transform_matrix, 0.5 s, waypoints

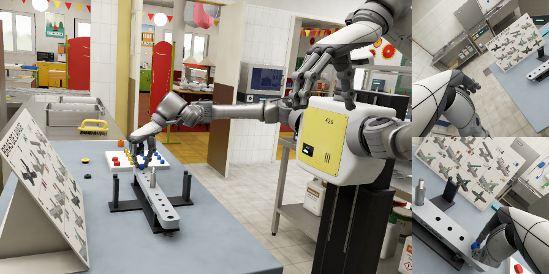R 734 -162 77, 0 0 -100, 100 10 0, 4, tips 16 35 134, 17 62 135, 7 49 68, -12 47 60. L 538 439 386, 0 0 -100, -100 0 0, 104, tips 9 10 133, 25 -112 135, 7 -113 135, -11 -113 131. Base. Camera 964 911 440, -39 -89 -23, -92 38 9
right matrix: -0.099 0.995 0.001 0.734 0.995 0.099 0.004 -0.162 0.003 0.001 -1.000 0.077; gripper: 0.004; thumb: 0.016 0.035 0.134; index: 0.017 0.062 0.135; middle: 0.007 0.049 0.068; ring: -0.012 0.047 0.060
left matrix: 0.000 -1.000 -0.002 0.538 -1.000 0.000 -0.002 0.439 0.002 0.002 -1.000 0.386; gripper: 0.104; thumb: 0.009 0.010 0.133; index: 0.025 -0.112 0.135; middle: 0.007 -0.113 0.135; ring: -0.011 -0.113 0.131
base: 0.000 0.000 0.000

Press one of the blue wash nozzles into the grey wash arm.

right matrix: -0.099 0.995 -0.002 0.734 0.995 0.099 0.002 -0.162 0.002 -0.002 -1.000 0.076; gripper: 0.000; thumb: 0.016 0.057 0.126; index: 0.021 0.041 0.126; middle: 0.007 0.049 0.067
left matrix: 0.000 -1.000 -0.002 0.539 -1.000 0.000 -0.001 0.439 0.001 0.002 -1.000 0.386
